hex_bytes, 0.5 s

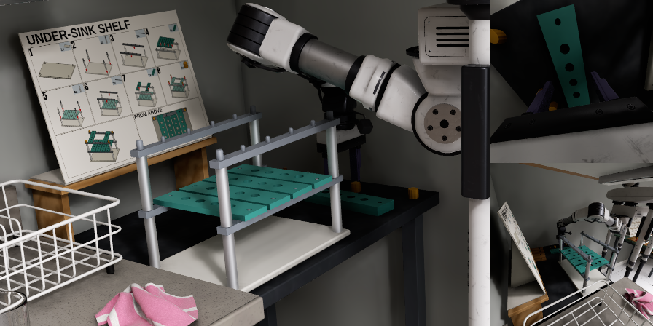R 174 490 1665, 0 100 1, -72 0 -70, 71. Base. Camera 1406, -2 25 97, 100 9 0

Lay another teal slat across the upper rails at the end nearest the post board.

7FB7FA91B80080081C5B9800800800
